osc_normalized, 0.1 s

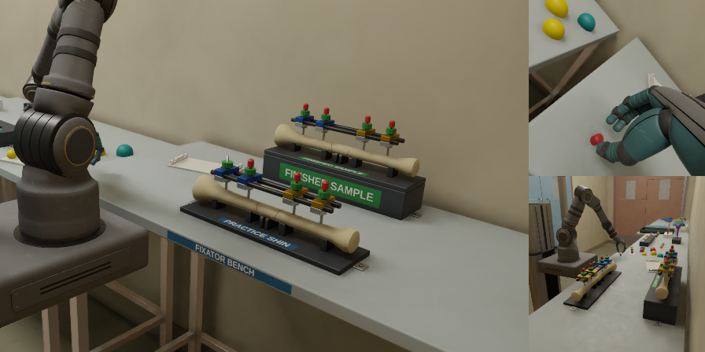R 306 301 37, 0 0 -100, 100 0 0, 23, tips 12 21 104, 20 57 105, 6 57 106. Base. Camera -392 -775 423, 76 57 -31, 62 -78 7

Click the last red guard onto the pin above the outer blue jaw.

[0.000, 0.000, -0.028, 0.000, 0.000, 0.000, 0.42, 0.000, 0.000, 0.000, 0.000, 0.000, 0.000, 0.000, 0.000, 0.000, 0.000, 0.000, 0.000]
